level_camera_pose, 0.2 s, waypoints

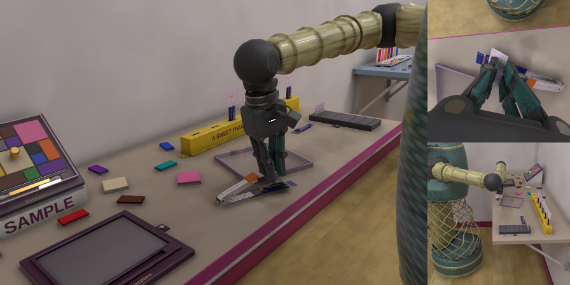R 108 334 720, 14 99 6, -89 16 -42, 13. Base. Camera 388, -2 35 94, 100 5 0
R527583430514599506411516458013 B500500500

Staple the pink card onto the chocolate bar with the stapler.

R526585429514599507411516458013
